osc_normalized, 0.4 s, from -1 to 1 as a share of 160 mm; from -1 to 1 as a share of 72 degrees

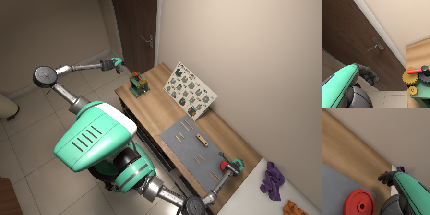R 566 -554 90, -2 -12 -99, 98 -17 0, 96, tips 15 -20 119, 21 113 120, 4 114 121, -12 115 118, -28 112 97. L 383 497 255, 18 10 -98, -84 -50 -20, 60, tips 15 -9 124, 23 -84 126, 6 -84 125, -10 -40 66, -21 -39 59. Base. Camera 44 -286 1187, 35 31 -88, 76 -64 7

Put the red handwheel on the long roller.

[0.000, -0.023, -0.083, 0.001, 0.000, -0.007, -1.00, 0.000, 0.000, 0.000, 0.000, 0.000, 0.000, 0.000, 0.000, 0.000, 0.000, 0.000, 0.000, 0.000, 0.000, 0.000, 0.000, 0.000, 0.000, 0.000, 0.000, 0.000, -0.26, 0.000, 0.000, 0.000, 0.000, 0.000, 0.000, 0.000, 0.000, 0.000, 0.000, 0.000, 0.000, 0.000, 0.000, 0.000, 0.000, 0.002, 0.000]
